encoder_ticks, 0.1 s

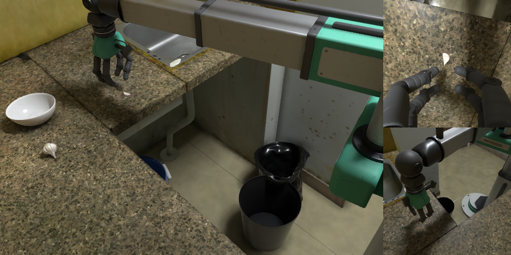R joints -94 209 188 1 -88 -85, -13 883 915, -1 3 -100, -100 2 2, 26, tips 18 -21 146, 18 21 147, -18 21 147, -18 -21 146. Torso joints 831. Camera -551 172 1522, 55 45 -70, 57 -82 -8
980,209,188,2056,1047,1080,26,18,-21,146,18,21,147,-18,21,147,-18,-21,146,831

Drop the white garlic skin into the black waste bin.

978,207,186,2059,1043,1017,26,18,-21,146,18,21,147,-18,21,147,-18,-22,146,830
